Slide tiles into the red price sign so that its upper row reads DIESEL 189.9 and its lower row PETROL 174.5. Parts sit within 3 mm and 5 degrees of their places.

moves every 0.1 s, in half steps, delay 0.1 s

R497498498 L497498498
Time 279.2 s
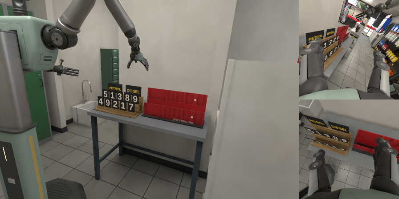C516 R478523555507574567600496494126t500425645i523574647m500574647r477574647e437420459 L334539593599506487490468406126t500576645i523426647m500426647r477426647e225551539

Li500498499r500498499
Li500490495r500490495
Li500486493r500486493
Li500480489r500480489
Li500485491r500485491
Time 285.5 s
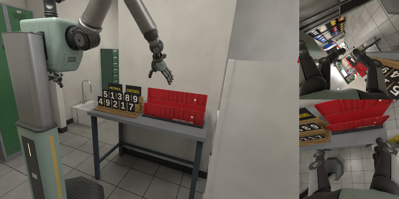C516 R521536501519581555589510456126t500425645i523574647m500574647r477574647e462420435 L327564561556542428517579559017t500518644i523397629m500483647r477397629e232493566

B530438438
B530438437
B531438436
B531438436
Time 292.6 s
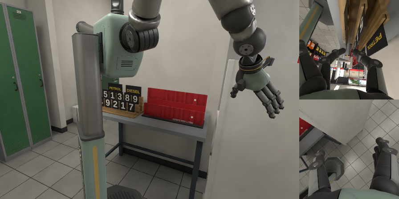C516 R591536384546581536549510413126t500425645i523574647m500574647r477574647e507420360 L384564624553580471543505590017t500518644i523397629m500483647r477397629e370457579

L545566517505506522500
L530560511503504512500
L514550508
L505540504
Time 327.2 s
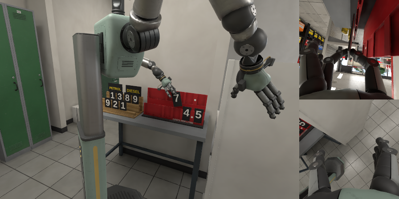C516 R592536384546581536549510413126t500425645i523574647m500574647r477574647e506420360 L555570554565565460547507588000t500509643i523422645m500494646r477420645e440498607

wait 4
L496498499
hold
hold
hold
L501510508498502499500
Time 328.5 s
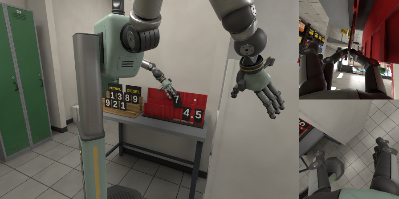C516 R592536384546581536549510413126t500425645i523574647m500574647r477574647e506420360 L556574557565564459548507587000t500509643i523422645m500494646r477420645e441500606

L492502504506500515500
L505498497510500526500
L522500492513500528500e581470490
L527510488513500526500e584478484
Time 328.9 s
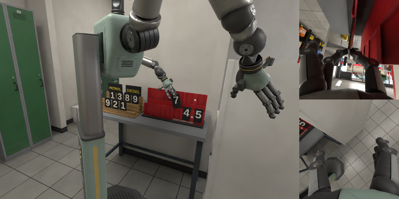C516 R592536384546581536549510413126t500425645i523574647m500574647r477574647e506420360 L556575557556574463547509588000t500509643i523422645m500494646r477420645e446498606

L521524489508500519500
L513546490504500511500
L505566494
L500572497
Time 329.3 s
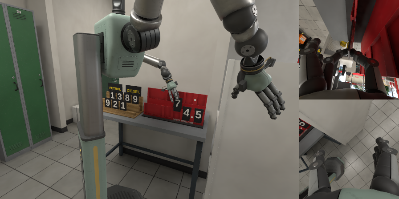C516 R592537383546581536549511413126t500425645i523574647m500574647r477574647e506420360 L561583555546582467546510588000t500509643i523422645m500494646r477420645e460497602

L498568499
L498548499
L497530500
L497512500
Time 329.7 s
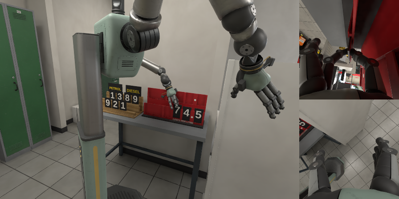C516 R592536384546581536549510413126t500425645i523574647m500574647r477574647e506420360 L561597554546582467546510588000t500509643i523422645m500494646r477420645e463504600

hold
hold
hold
Lt500484492m500525486
Lt500495498m500509496
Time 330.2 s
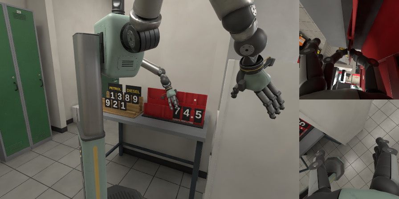C516 R592536384546581536549510413126t500425645i523574647m500574647r477574647e506420360 L561598554546582467546510588000t500509643i523422645m500494646r477420645e463505599

Lt500501500m500500501
Lm500499500
hold
Lt500501500m500500499
Lt500503500m500498499
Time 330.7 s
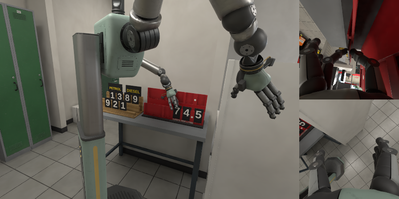C516 R592536384546581536549510413126t500425645i523574647m500574647r477574647e506420360 L561597554546582467546510588002t500511644i523422645m500492646r477420645e463505599

Lt500508500i500492496m500492499r500493496
Lt500509500i500484491m500491500r500487492
Lt500505501i500483491m500493501r500486492
L497496500i500484489m500497501r500487491
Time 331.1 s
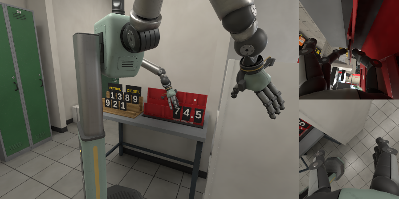C516 R592536383546581536549510413126t500425645i523574647m500574647r477574647e506420360 L561597554546582467546510588015t500518644i523412640m500485646r477412640e463505599

L496486502i500489492r500489492
L493472502i500493494
L482460506r500495496
L469456511i500499499
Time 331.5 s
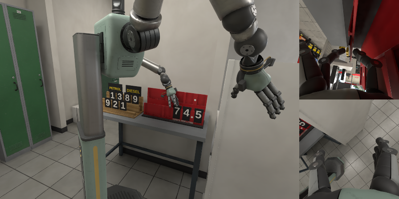C516 R592536384546581536549510413126t500425645i523574647m500574647r477574647e506420360 L561593555546582467546510588018t500519645i523399630m500483646r477399631e462504600

L445460518500500497500e446472523
L423464526498500496500e421474526
L406474533494500488500i500497497e389482524
L397482536492502481500i500497497
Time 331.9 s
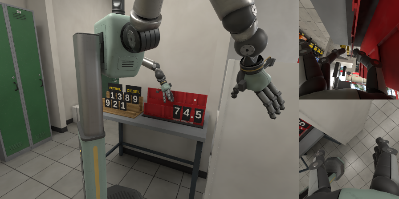C516 R592536383546581536549511414126t500425645i523574647m500574647r477574647e506420360 L548585559549581466546509588018t500519645i523400631m500483646r477398630e449498605

L394484534489502476500
L396484532488500473500
L396482532489500476500
L398482532490500480500
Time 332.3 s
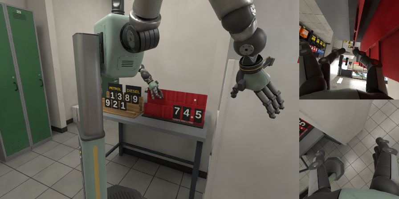C516 R592536384546581536549510414126t500425645i523574647m500574647r477574647e506420360 L525581567562568461548507588018t500519645i523400631m500483646r477398630e418495607

L398482532493500487500
L400482533498500493500
L399482535
L399484535
